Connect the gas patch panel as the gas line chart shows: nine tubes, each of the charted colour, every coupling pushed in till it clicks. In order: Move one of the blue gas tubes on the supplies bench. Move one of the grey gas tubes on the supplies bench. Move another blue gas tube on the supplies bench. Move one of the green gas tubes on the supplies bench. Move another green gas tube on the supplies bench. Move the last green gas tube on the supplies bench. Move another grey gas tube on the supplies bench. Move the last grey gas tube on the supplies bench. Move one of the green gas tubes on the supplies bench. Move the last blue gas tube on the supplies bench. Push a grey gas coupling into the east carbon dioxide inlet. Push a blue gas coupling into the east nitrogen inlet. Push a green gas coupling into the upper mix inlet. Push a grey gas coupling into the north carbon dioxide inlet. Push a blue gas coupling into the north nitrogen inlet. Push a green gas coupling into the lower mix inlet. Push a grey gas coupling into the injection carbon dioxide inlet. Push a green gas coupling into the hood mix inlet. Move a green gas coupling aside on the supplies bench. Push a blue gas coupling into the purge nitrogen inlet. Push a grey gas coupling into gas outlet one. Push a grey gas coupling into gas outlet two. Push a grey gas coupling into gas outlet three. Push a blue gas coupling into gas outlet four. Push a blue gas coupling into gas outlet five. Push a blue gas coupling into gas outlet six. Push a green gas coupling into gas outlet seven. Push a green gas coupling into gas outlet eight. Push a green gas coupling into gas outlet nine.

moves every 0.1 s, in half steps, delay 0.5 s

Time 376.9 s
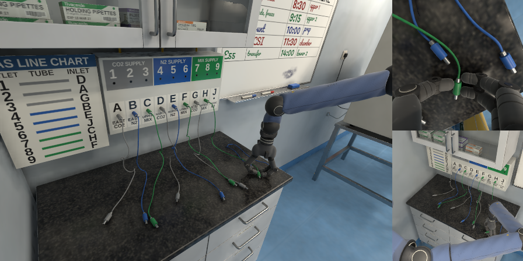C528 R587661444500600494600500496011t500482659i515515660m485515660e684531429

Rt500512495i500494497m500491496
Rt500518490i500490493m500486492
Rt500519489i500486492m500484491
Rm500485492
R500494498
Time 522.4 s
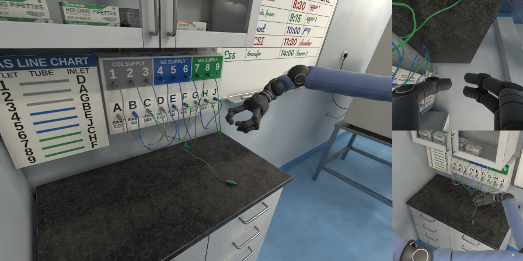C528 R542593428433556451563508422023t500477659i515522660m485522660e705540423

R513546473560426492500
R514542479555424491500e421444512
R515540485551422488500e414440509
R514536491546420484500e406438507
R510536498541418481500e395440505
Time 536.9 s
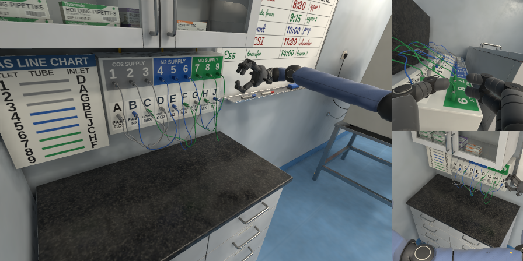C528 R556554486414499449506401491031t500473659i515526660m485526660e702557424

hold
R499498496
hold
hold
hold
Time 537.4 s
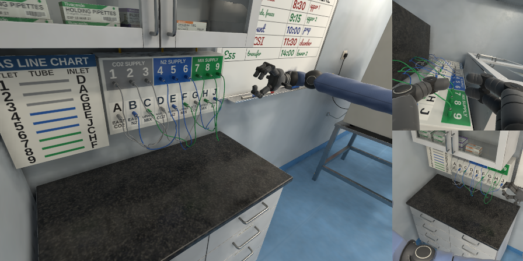C528 R569554473414499449506401491031t500473659i515526660m485526660e719557416

hold
R501494494
hold
hold
hold
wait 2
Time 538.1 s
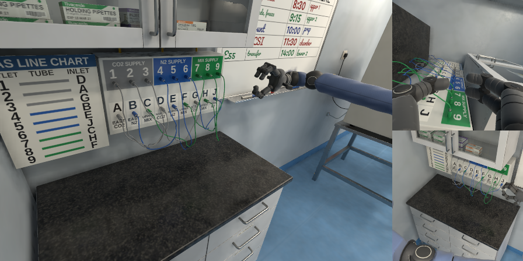C528 R569555473414499448507401491031t500473659i515526660m485526660e719558416

hold
hold
hold
hold
hold
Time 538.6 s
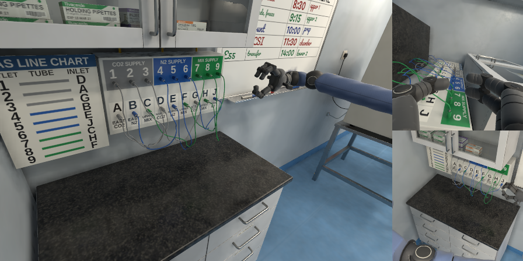C528 R569554473414499448507401491031t500473659i515526660m485526660e719558416

hold
hold
hold
hold
hold
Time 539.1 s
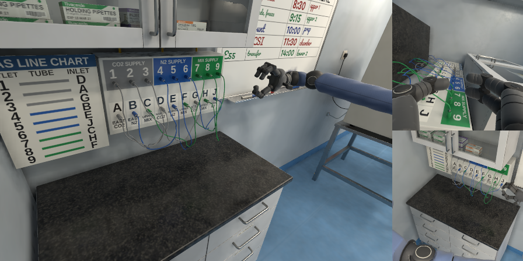C528 R569554473414499448507401491031t500473659i515526660m485526660e719558416

done
